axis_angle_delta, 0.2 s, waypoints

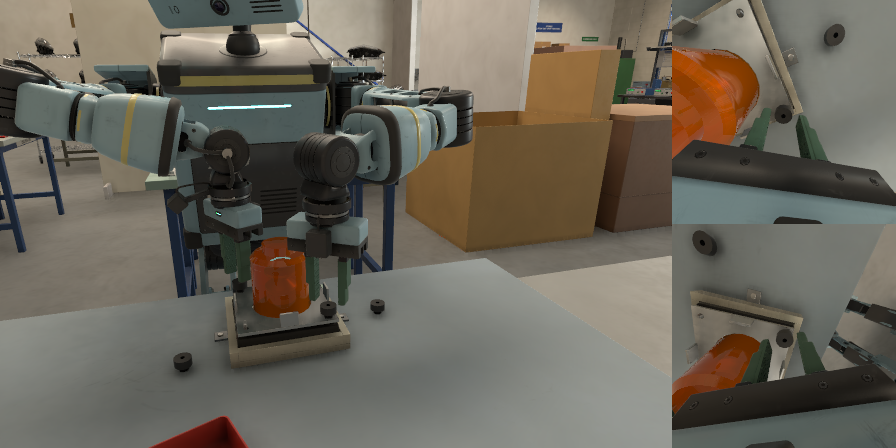R 393 -66 88, 0 0 -100, -90 -44 0, 37. L 521 63 86, 0 0 -100, 59 81 0, 36. Base. Camera 1122 -93 404, -91 26 -31, 27 96 -1

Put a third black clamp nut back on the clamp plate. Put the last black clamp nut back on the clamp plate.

right position: 0.3 -0.2 4.1; rotation: 0.00 0.00 1.00 2.5
left position: -0.8 1.3 1.7; rotation: 0.00 0.00 1.00 15.0
base: 0.0 0.0 0.0
